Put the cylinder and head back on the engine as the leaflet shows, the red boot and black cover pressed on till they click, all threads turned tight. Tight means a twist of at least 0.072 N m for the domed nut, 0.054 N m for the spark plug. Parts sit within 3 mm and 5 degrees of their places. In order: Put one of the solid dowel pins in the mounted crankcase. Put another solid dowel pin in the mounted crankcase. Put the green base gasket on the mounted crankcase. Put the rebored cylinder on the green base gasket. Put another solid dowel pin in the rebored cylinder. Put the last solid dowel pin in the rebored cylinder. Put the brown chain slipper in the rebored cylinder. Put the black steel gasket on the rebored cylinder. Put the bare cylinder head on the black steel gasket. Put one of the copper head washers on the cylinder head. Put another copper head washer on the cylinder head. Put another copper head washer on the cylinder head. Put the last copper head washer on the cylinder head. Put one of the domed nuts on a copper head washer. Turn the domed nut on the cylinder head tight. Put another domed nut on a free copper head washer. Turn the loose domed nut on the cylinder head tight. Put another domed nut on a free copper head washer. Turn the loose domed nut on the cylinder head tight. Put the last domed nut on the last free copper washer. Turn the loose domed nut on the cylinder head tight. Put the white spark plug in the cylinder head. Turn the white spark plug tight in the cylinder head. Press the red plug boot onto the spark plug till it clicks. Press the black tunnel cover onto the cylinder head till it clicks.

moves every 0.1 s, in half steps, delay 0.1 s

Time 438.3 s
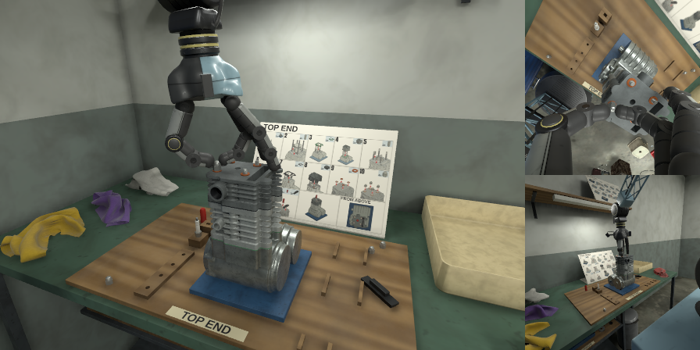C519 R479538372507600501599493513006t500484658i530595676m500514661r470595676e417412288

R502502501500562500500
R502502501500560500500
R502502501500560500500
R502502501500560500500
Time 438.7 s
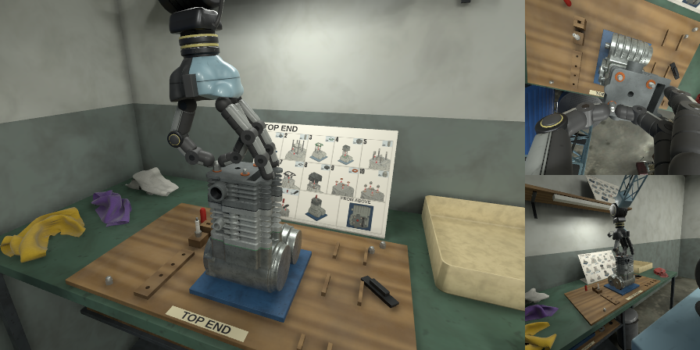C519 R479538372507600498595493471006t500484659i530595676m500514661r470595676e417413290

R502502501500560500500
R500502500500560500500
R500500500500556500500
R500500500500538500500
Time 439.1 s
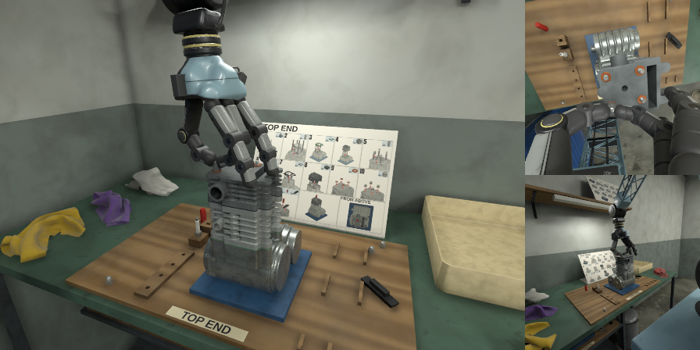C519 R479538372506600495575493434006t500484658i530595676m500513661r470595676e417413292

hold
hold
hold
hold
R503502499500526500500e511502501
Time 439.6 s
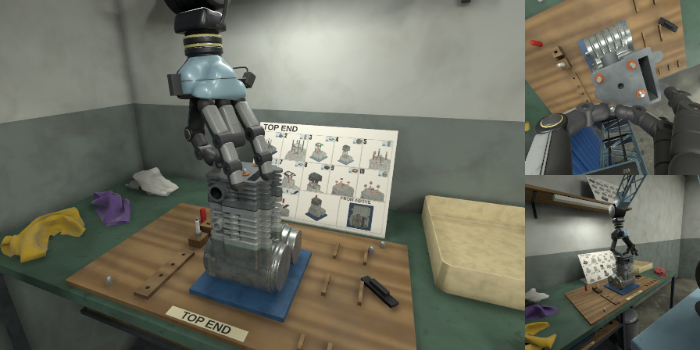C519 R479538372505600495567493426006t500484659i530595676m500513661r470595676e417413293

R503502499499550502500
R503502499499562502500
R501502498500562500500
R501502498500564500500
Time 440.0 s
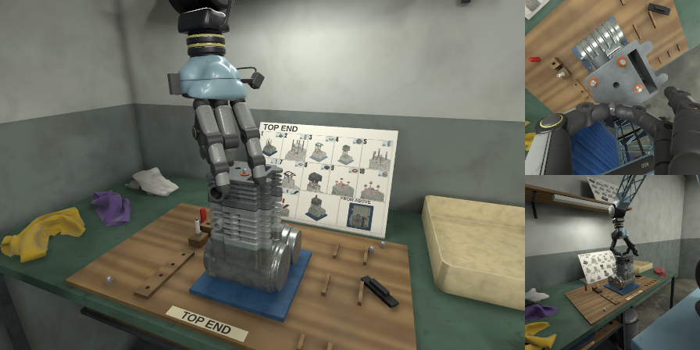C519 R479538372502600493540493409006t500483659i530595676m500513661r470595676e419414294

R501502498500564500500
R503502499500562500500
R501502498500558500500
R500500500500538500500
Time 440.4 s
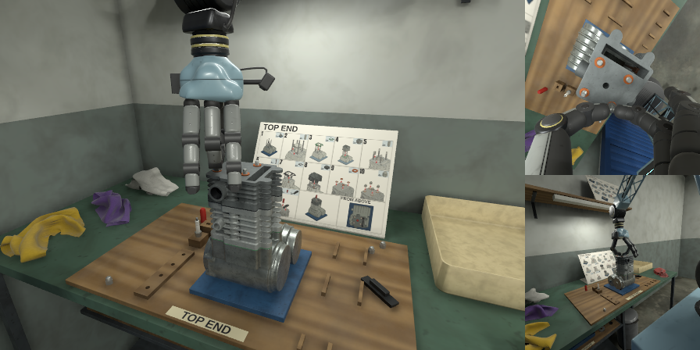C519 R479538372499600493498493400005t500484659i530595676m500512661r470595676e419414295

hold
hold
hold
Rt500510494m500485491
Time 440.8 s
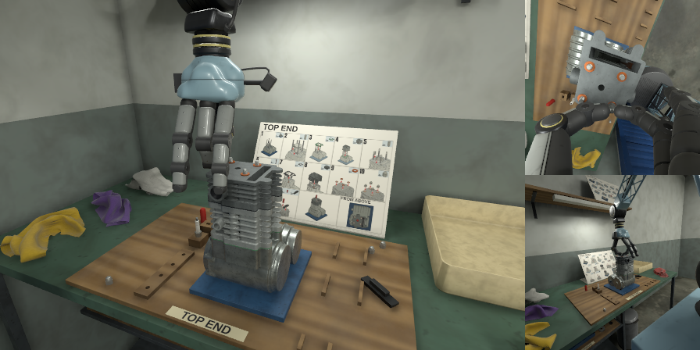C519 R479538372499600493487493401005t500484659i530595676m500512661r470595676e419414296

Rt500499500m500499500
Rm500501500
Rt500499500
R500500500t500499500m500502500
Rt500498500m500502500
Rt500495500m500505500
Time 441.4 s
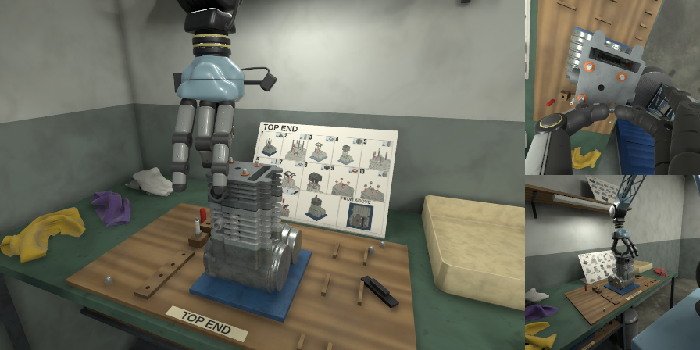C519 R479538372499600493487493401008t500483659i530595676m500514661r470595676e419414296

Rt500496500i500505497r500505497
Rt500499500i500516491m500503500r500517491
Ri500517491m500500499r500520488
Rt500501499i500521487r500516490
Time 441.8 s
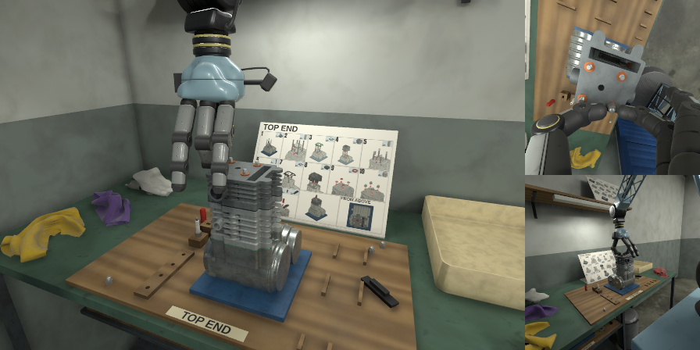C519 R479538372499600493487493401015t500479659i530604671m500518661r470605671e419414296

Ri500515489r500513490
R496492500500498500500t500499500i500511492m500502500r500510492
R487482500500492500500t500499500i500506495r500508494
R468484501500476500500
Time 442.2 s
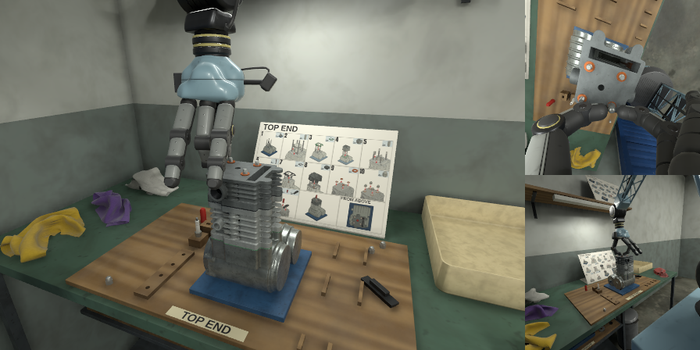C519 R479537372499600493487493401015t500480658i530622659m500518660r470621660e418414295

R443500503500456500500
R420516504500438500500
R404524505500426500500
R395526504500420500500
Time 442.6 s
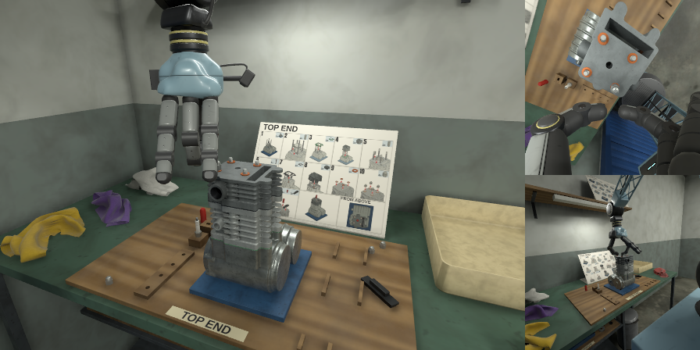C519 R466538372501600493521493403017t500479658i530624657m500519660r470624657e412412291

R391528507500418500500
R392526505500416500500
R393526503500416500500
R393526503500418500500
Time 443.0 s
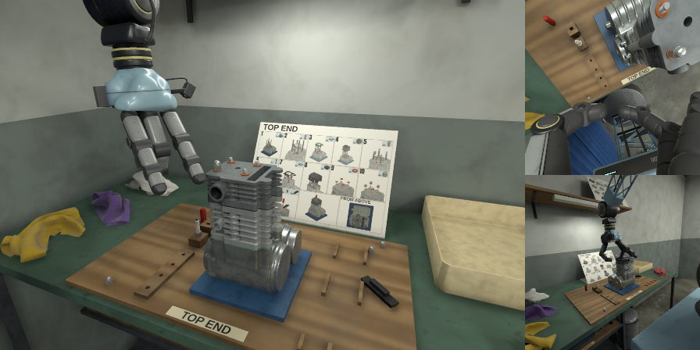C519 R445543373505600495572492431017t500479658i530624657m500519660r470624657e404410287

R392528505501418503500
R392528505501418503500
R392528505499418502500
R395530504499418502500
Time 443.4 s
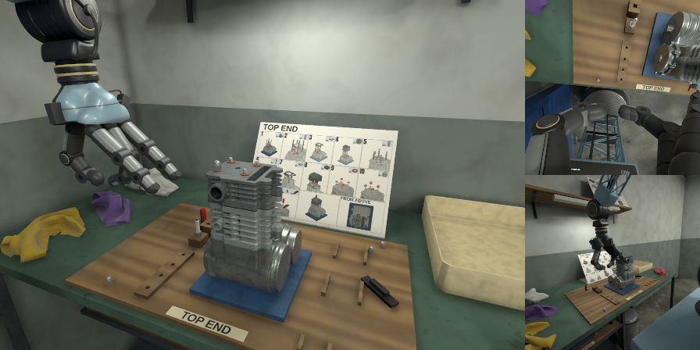C519 R423549374507600499598493483017t500479658i530624657m500519660r470624657e400410285

R398536503501416503500
R423560503501424503500
R460594506501438503500
R504620505501460503500e561526593
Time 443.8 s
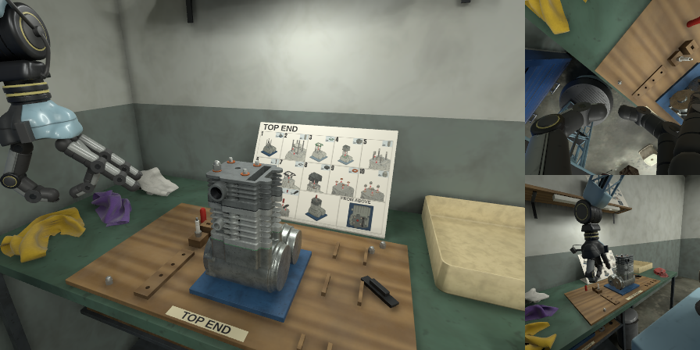C519 R405559375507600502592493539017t500479658i530624657m500519660r470624657e401411292

R538626502501480503500
R556618498
R562610500
R550592500
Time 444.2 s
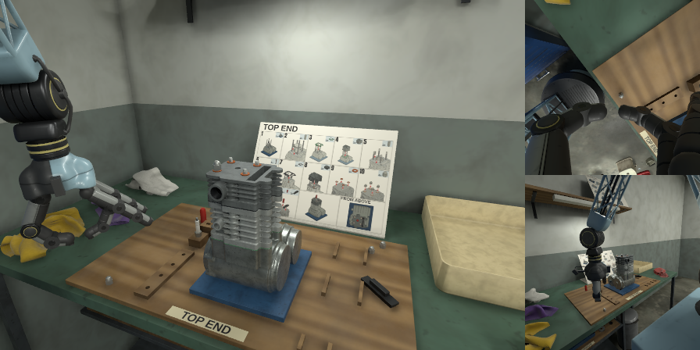C519 R411583375505600502585495552017t500479658i530624657m500519660r470624657e415419313

R532570499
R516544500
R507520499
hold
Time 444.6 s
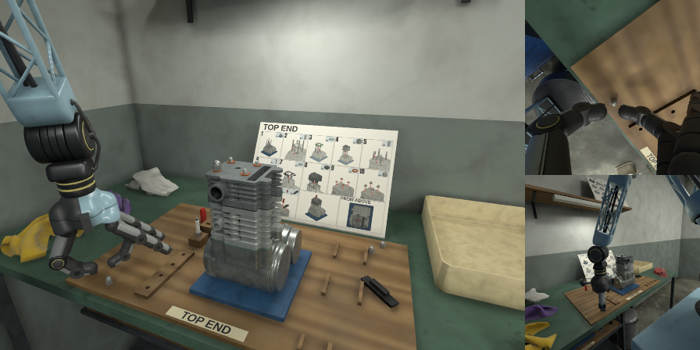C519 R417596375504600503586495551017t500479658i530624657m500519660r470624657e418424322

hold
hold
R504510500501502498500
R509520500501504498500
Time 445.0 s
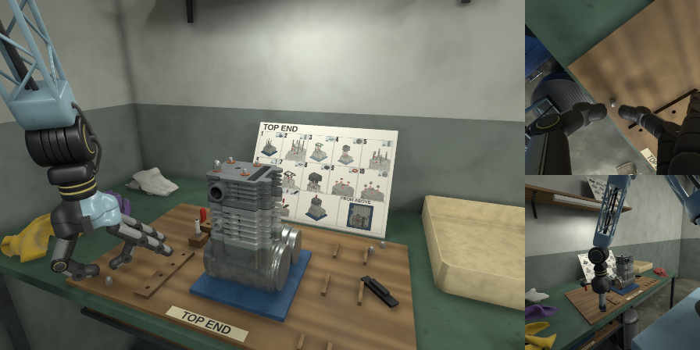C519 R417596375505600503586494551017t500479658i530624657m500519660r470624657e417424322

R507528499499504497500
R503528499
R500518500
hold
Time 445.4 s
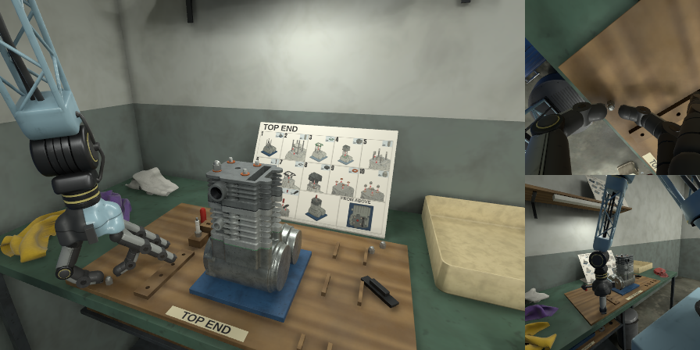C519 R418602375506600503587493549017t500479658i530624657m500519660r470624657e416426328

hold
Rt500502500m500498500
Rt500505500m500495500
Rt500505500m500495500
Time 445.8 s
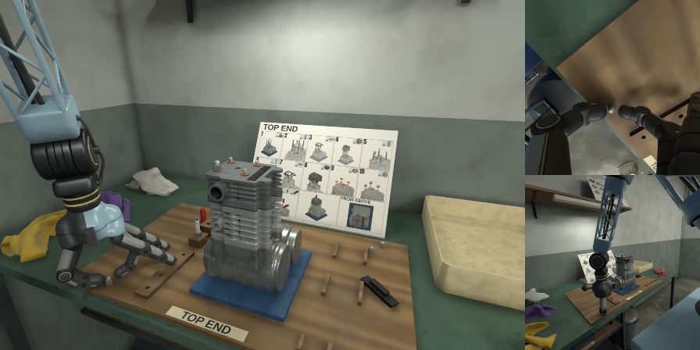C519 R418602375506600503587493549015t500480658i530624657m500518660r470624657e416426328

Rt500505500m500494500
Rm500494500
Rt500501500m500498500
Rt500500499i500499501m500497498r500499501
Rt500501498i500496503m500495496r500496504
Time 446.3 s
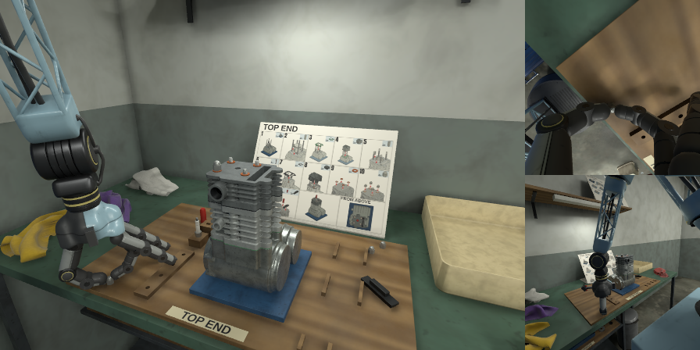C519 R418602375506600503587493549006t500484659i530624657m500513661r470624657e416426328

Ri500494505r500494505
Rt500504498i500494505m500494497r500494505
Ri500492506r500495504
Rt500505497i500492506m500494497r500496503
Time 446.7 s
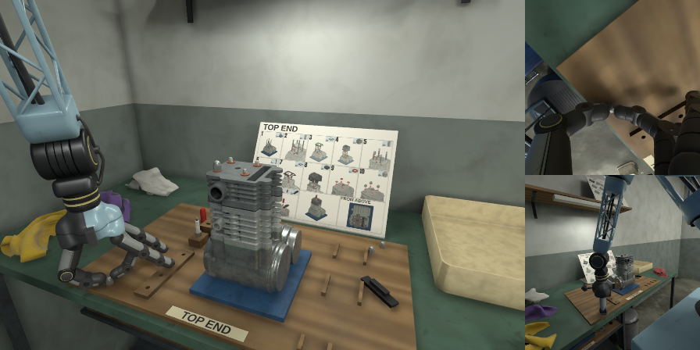C519 R418602375506600503587493549006t500483658i530618662m500512660r470616665e416426328

Rt500505497i500492506m500492496r500497502
R500496500i500492505r500497502
R500478500500494500500i500492505r500498502e513488473
R500454500500484500500i500493504
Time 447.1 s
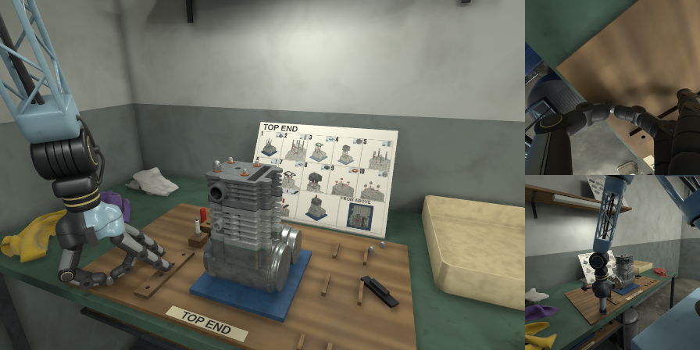C519 R418601375506600503587493549006t500484658i530608670m500512660r470609670e417426326

R501434498500470500500t500506497i500492504
R501424498500458500500r500498501
R501422498499452502500i500494503r500496502
R503422499499450502500i500494503
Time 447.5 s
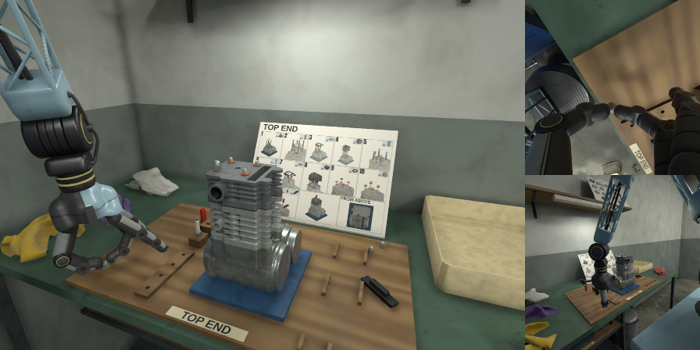C519 R418588375506600505573492568005t500484658i530600674m500513660r470607670e419419310

R504422500499450502500r500496502
R509422500500450500500r500495503
R518426501500448500500
R525430500498448499500r500496502
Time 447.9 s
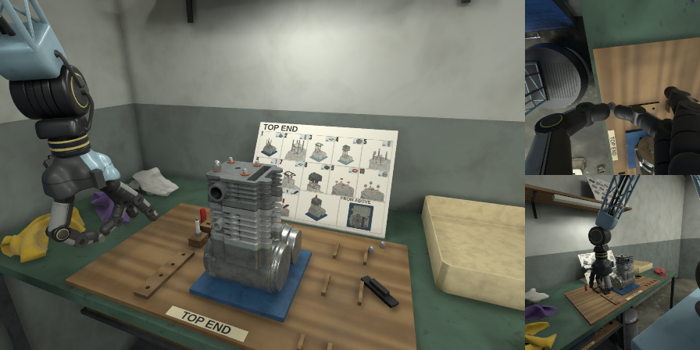C519 R420572375504600507544492589005t500484658i530595676m500513660r470602673e416414295

R531434501497448501500
R540438501499446502500
R552444501500446500500r500498501
R559446500500446500500e502494471
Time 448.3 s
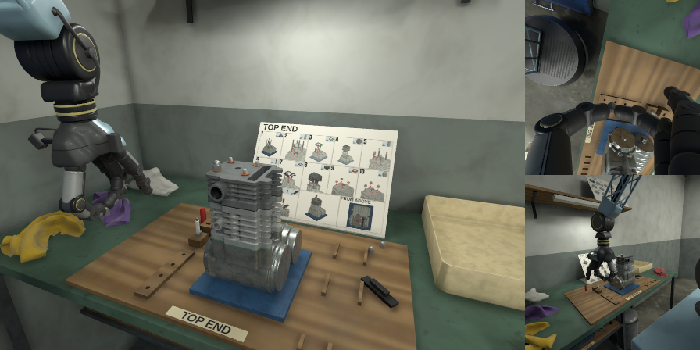C519 R426559376501600507508493599005t500484658i530595676m500513660r470599675e412411286

R567448502498444499500e512498479
R579450502498440499500
R585452503500438500500
R588450502500438500500
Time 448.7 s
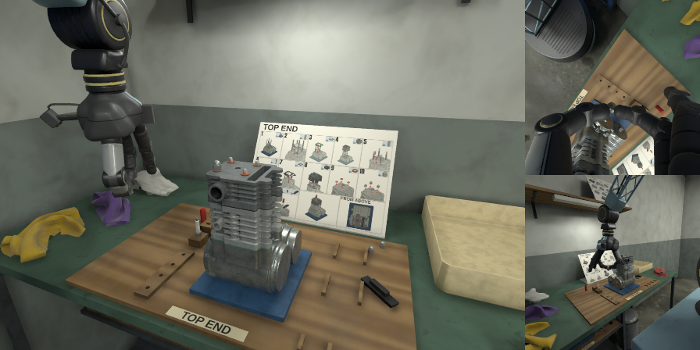C519 R441548376498600507468493595005t500484658i530595676m500513660r470597676e415411282

R592448502499436497500
R596446504499432497500
R600444505498428499500
R606442503498426499500e573518487
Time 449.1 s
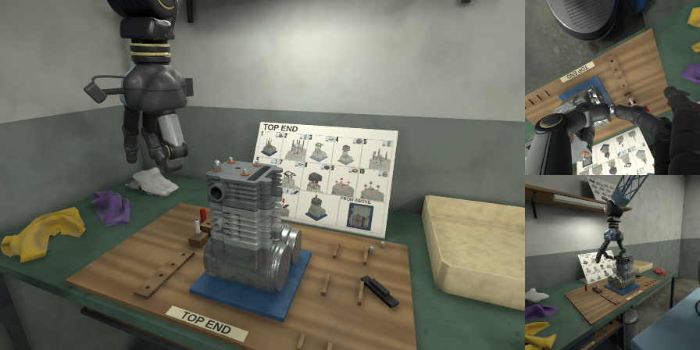C519 R459537377495600505429493570005t500484658i530595676m500513660r470597676e424413280

R610438503500422500500e581524485
R613436502501418498500e587530486
R614436503501418498500
R612446504499420497500
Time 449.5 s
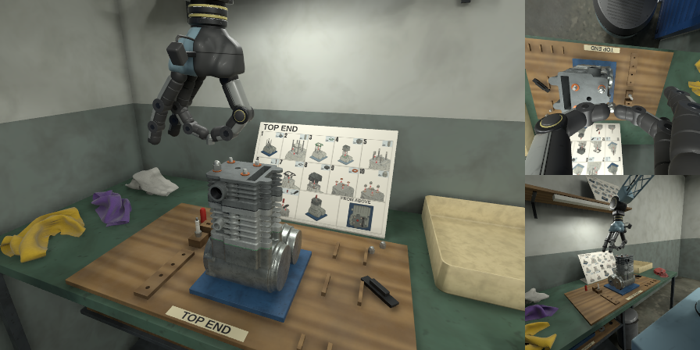C519 R482524378493600502402493521005t500484658i530595676m500513660r470597676e442419277

R584498505498440499500
R548558504498466499500
R517584502499486497500
R504568502
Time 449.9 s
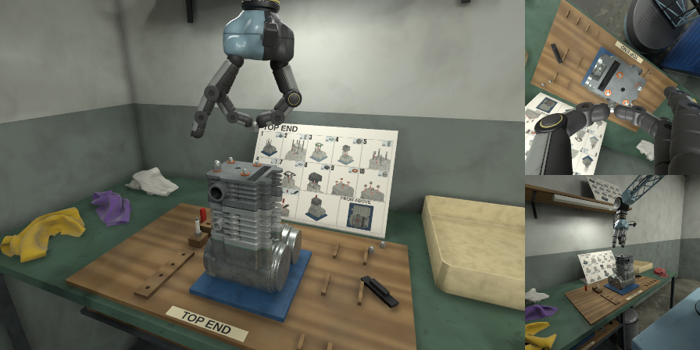C519 R497527378492600499401492485005t500484658i530595677m500513660r470597676e456426278

R496538503
hold
hold
hold
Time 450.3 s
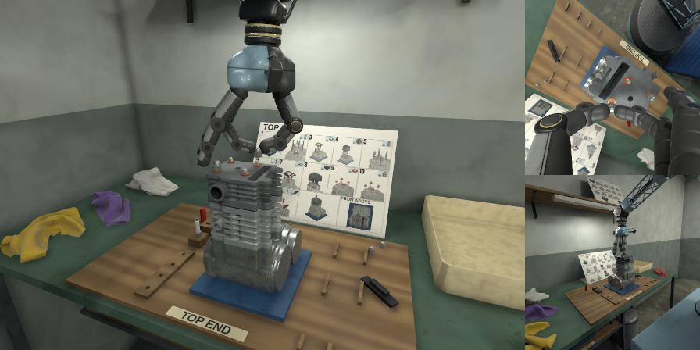C519 R497534378493600499402493484005t500484658i530595677m500513660r470597676e457427279

R500504500
R498508499t500506496m500491496
R497510501t500507496r500499500
R498510504
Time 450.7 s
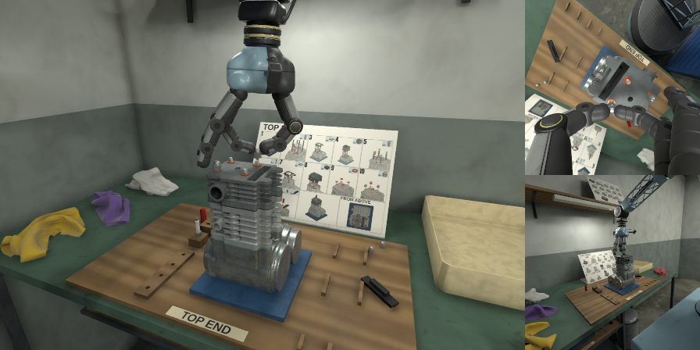C519 R496535378494600499402494484005t500484658i530595677m500513660r470597676e458427279

R500508504
R499506502m500490495r500498500
R499504502
R500504500
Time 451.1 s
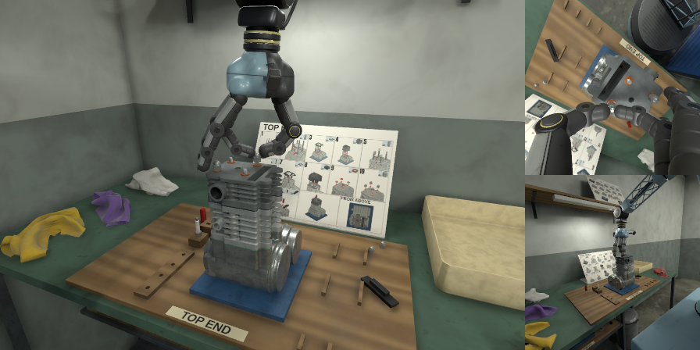C519 R496536379494600499402494484005t500484658i530595677m500513661r470595676e458427280

hold
hold
R500502500499536502500
R498502499501574503500
R498502499502594501500
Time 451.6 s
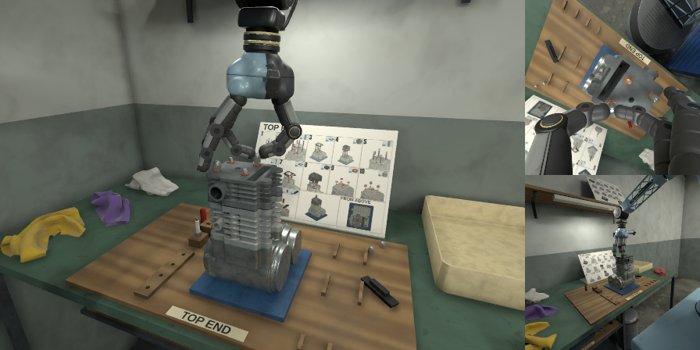C519 R496537379493600500400493500005t500484658i530595677m500513661r470594676e456426281

R498502499500594500500
R500502500499594502500e466484511
R500502500501594503500
R498502499502594501500
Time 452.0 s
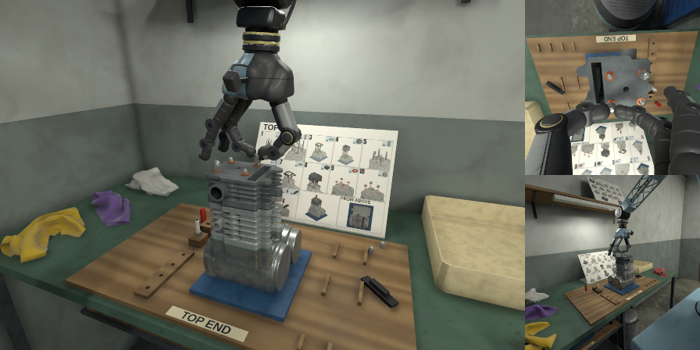C519 R496537379494600505421492561005t500484658i530595677m500513661r470594676e448422283

R498502499500594500500
R498502499499592502500
R498502499501590503500
R498502499502590501500
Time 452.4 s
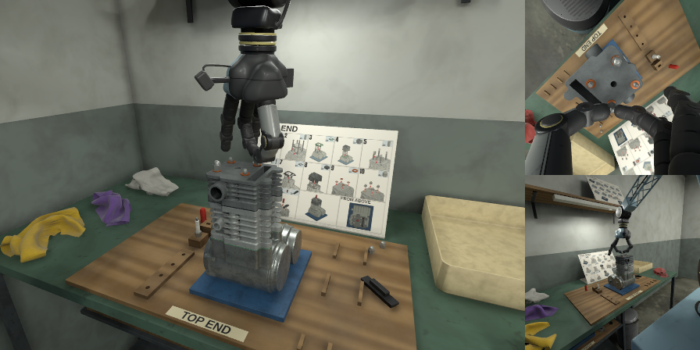C519 R496537379498600508475492597005t500484658i530595677m500513661r470594676e440419286

R497502501500590500500
R497502501500588500500
R497502501500586500500
R497502501500584500500e484496512
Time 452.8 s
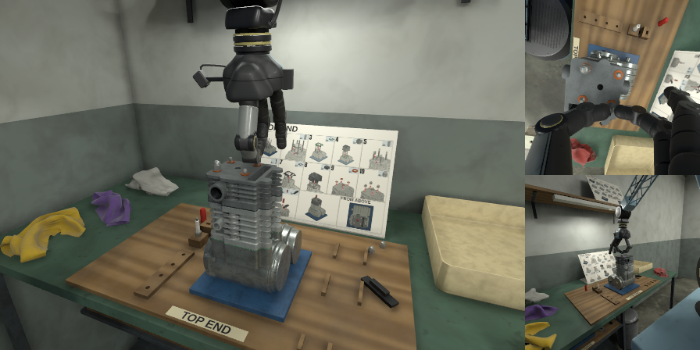C519 R497537379503600508537492592005t500484658i530595677m500513661r470594676e434417289

R497502501500584500500
R497504501499584502500
R497504501500584500500
R497504501500586500500
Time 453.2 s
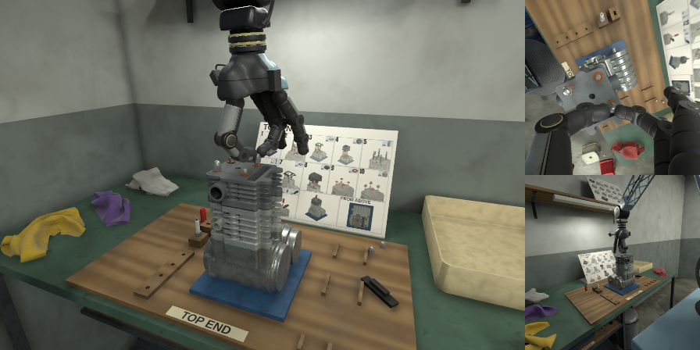C519 R497537379506600504583492555005t500484658i530595677m500513661r470594676e431417292

R497502501500586500500
R499502502501584503500
R497502501502584501500
R497504501500584500500
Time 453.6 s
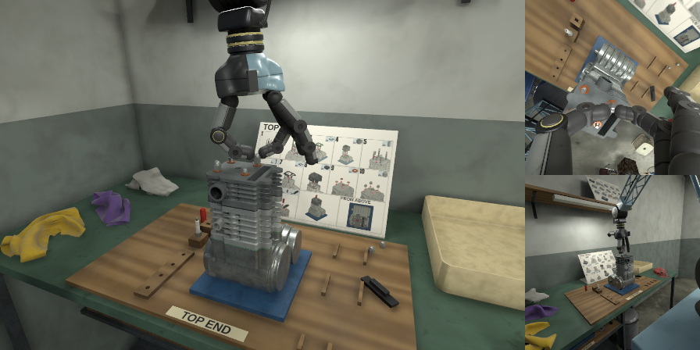C519 R497537379507600501600493498005t500485658i530595677m500513661r470594676e429417296

R497504501500586500500
R497504501499588502500e504506518
R498504499499590502500
R498504499499592502500
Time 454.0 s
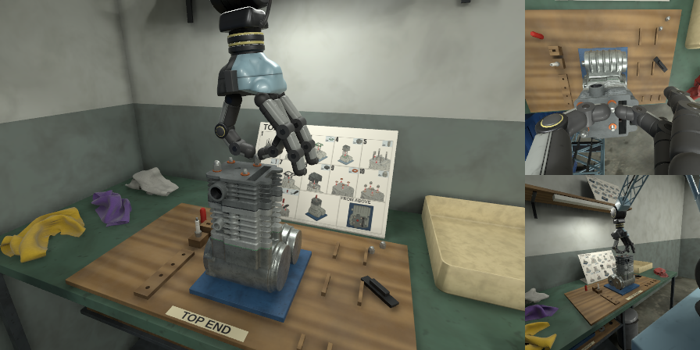C519 R497537379506600496580493441005t500485658i530595677m500514661r470594676e429418299

R497504501500592500500
R497504501500594500500
R498504499499594502500
R498504499499594502500
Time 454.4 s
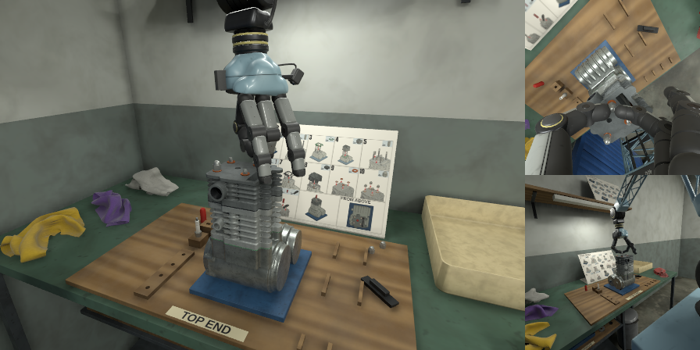C519 R497537379502600493526493404005t500485658i530595677m500513661r470594676e428419304

R498504499499592502500
R497504501500592500500t500505497e501504510
R497504501500568500500t500502499m500495498
R497504501500534500500t500500501m500500501
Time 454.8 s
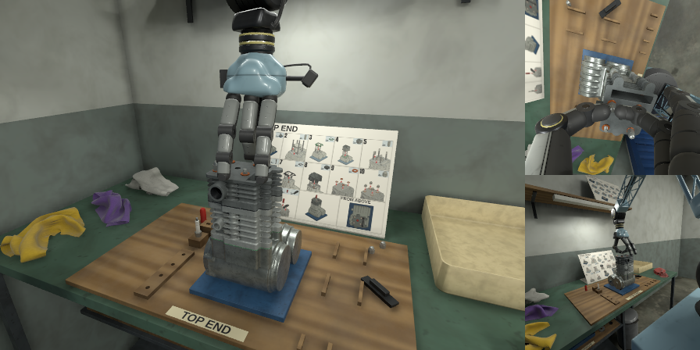C519 R497537379497600493463493407005t500484658i530595677m500513661r470594676e428420306

R497504501499506502500t500499500m500501500
R498502499500490500500m500502500
R500502500500464500500t500498500m500502500
R500500500500432500500t500497500i500502499m500503500r500502499
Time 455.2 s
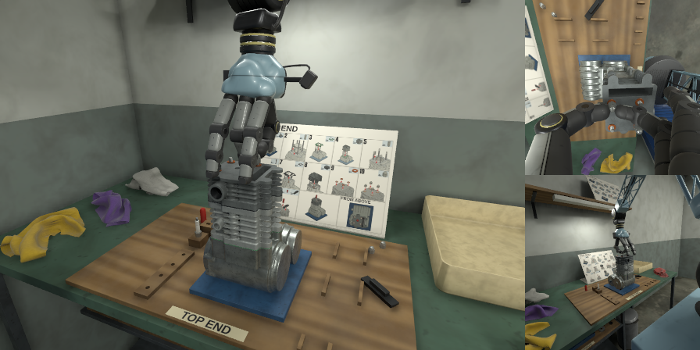C519 R496537379497600493460493409008t500484658i530595677m500514661r470594676e428420306

R500500500500412500500t500496500m500503500
R501500498500406500500t500498500
R498498499500406500500i500510495r500510495
R500500500500408500500i500517490r500519490
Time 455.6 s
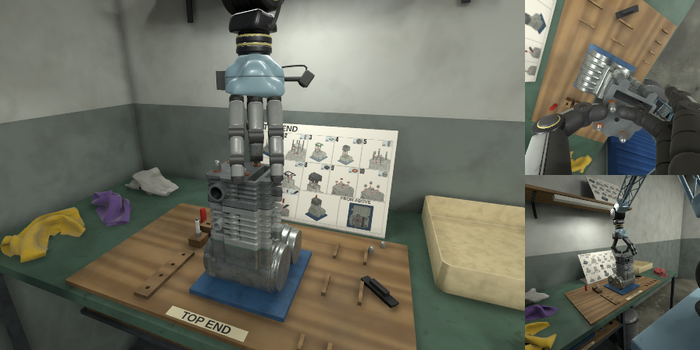C519 R496537379501600493520493402014t500480658i530596676m500517661r470596675e428419303

R500500500501408498500i500516490m500500499r500518490
R500500500501408498500i500516489r500517488e504494477
R498498499501408498500i500512491r500512491
R501498498500410500500i500510493r500509493
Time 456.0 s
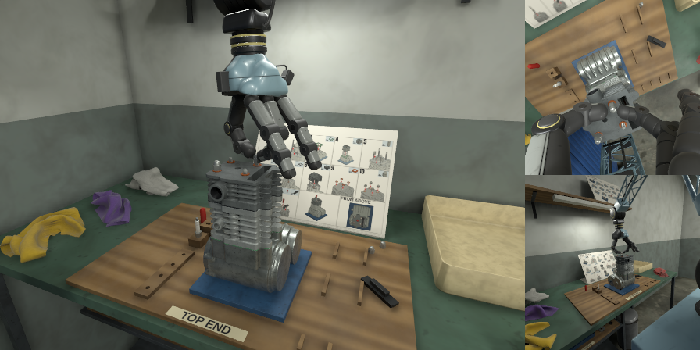C519 R496537379506600495576493435014t500480658i530616664m500517660r470617663e429418299

R500498500500412500500i500506495
R500500500500412500500
R501500498501414498500r500501499
R501500498501414498500i500501499
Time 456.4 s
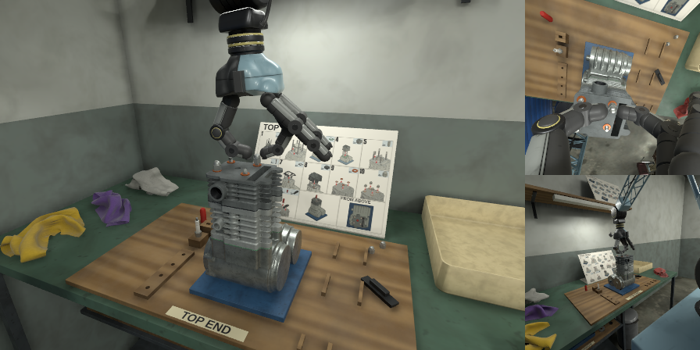C519 R496537379507600500599493492014t500480658i530624658m500517660r470624658e429417295

R500498500498416499500
R500498500498416499500e513500480
R500498500500416500500
R501500498500416500500
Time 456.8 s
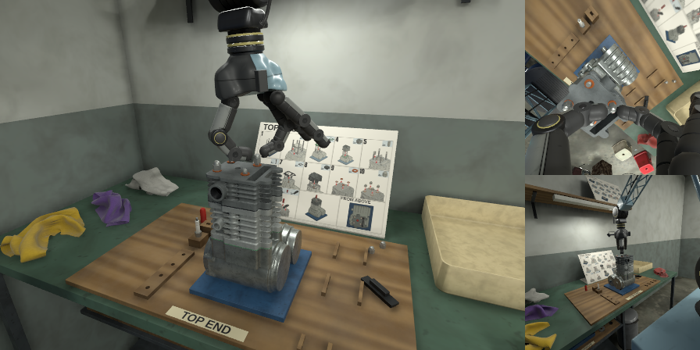C519 R496537379507600504586492550014t500480658i530624657m500517660r470625657e431417291

R500500500500416500500
R500500500500416500500
R501500498500416500500
R501500498500416500500
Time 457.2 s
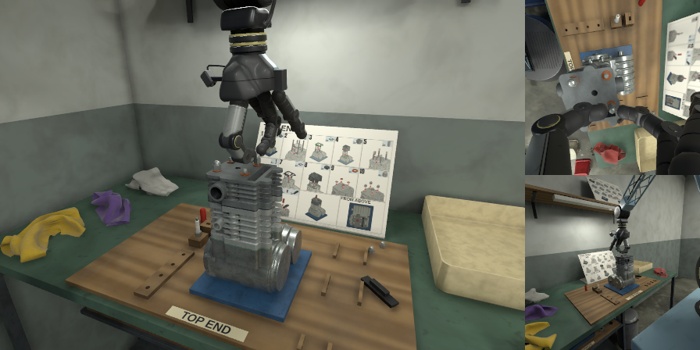C519 R496537379503600507543492590014t500480658i530625657m500517660r470625657e435417289

R500500500500414500500e530508482
R500498500500412500500
R501500498500412500500
R500500500500412500500
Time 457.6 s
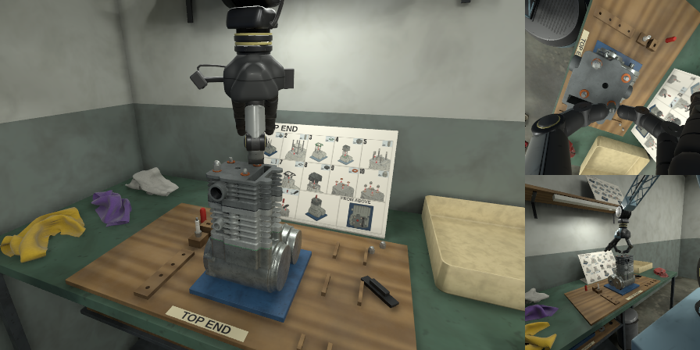C519 R496537379499600508482492598014t500480658i530625657m500517660r470625657e441419285

R500500500500410500500
R500500500500408500500
R503500499500408500500e545520484
R500500500500408500500
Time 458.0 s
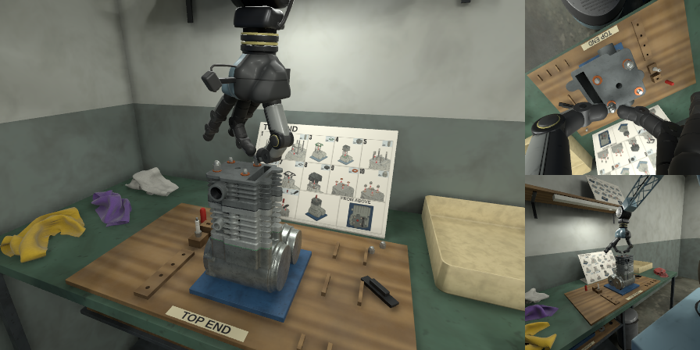C519 R496537379494600506427492567014t500480658i530625657m500517660r470625657e448422283

R501500498498408499500
R500500500498408499500
R499500502500408500500
R500500500500428500500
